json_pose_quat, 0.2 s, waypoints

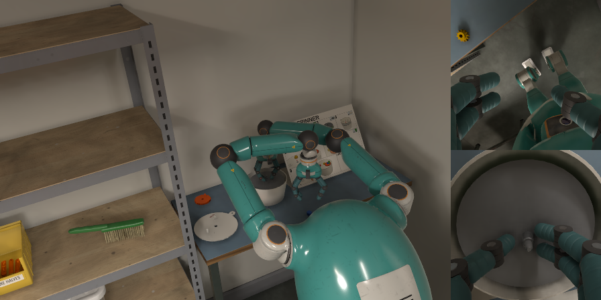R 621 22 109, 0 5 -100, 18 98 5, 20, tips 0 -20 146, 12 17 146, -12 18 147. L 301 -12 193, 0 0 -100, -55 -84 0, 52, tips 0 35 145, 12 -34 147, -12 -34 147. Base. Camera -915 632 1170, 84 -24 -48, -33 -94 -11
{"right": {"position": [0.621, 0.022, 0.109], "rotation": [0.002, -0.091, -0.996, -0.025], "gripper": 0.020, "thumb": [0.000, -0.020, 0.146], "index": [0.012, 0.017, 0.146], "middle": [-0.012, 0.018, 0.147]}, "left": {"position": [0.301, -0.012, 0.193], "rotation": [0.002, -0.958, 0.287, 0.002], "gripper": 0.052, "thumb": [0.000, 0.035, 0.145], "index": [0.012, -0.034, 0.147], "middle": [-0.012, -0.034, 0.147]}, "base": [0.000, 0.000, 0.000]}

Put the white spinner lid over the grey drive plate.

{"right": {"gripper": 0.025, "thumb": [0.000, -0.021, 0.146], "index": [0.012, 0.020, 0.146], "middle": [-0.012, 0.021, 0.146]}, "left": {"rotation": [0.001, -0.958, 0.287, -0.001], "gripper": 0.053, "index": [0.012, -0.035, 0.147], "middle": [-0.012, -0.035, 0.147]}}
